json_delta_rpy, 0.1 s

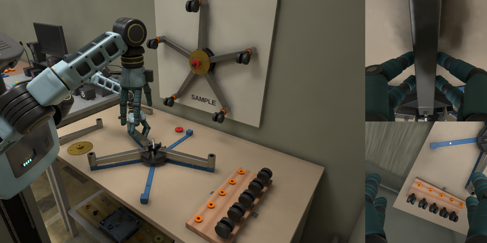R 474 35 398, 0 0 -100, 0 100 0, 112, tips 19 -66 131, 19 66 131, -19 66 131, -19 -66 131. L 323 451 49, 16 -19 -97, 75 66 0, 19, tips 19 17 130, 19 -18 131, -19 -18 131, -19 18 130. Base. Camera 711 -611 715, -14 87 -46, 99 15 -1

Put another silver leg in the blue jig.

{"left": {"position": {"x": 0.1, "y": 0.3, "z": 0.5}, "grip": 0.18, "thumb": {"thumb_x": -0.2, "thumb_y": 5.8, "thumb_z": 1.6}, "index": {"index_x": 0.0, "index_y": -8.7, "index_z": 2.5}, "middle": {"middle_x": 0.0, "middle_y": -8.2, "middle_z": 2.5}, "ring": {"ring_x": 0.0, "ring_y": 8.3, "ring_z": 2.6}}}
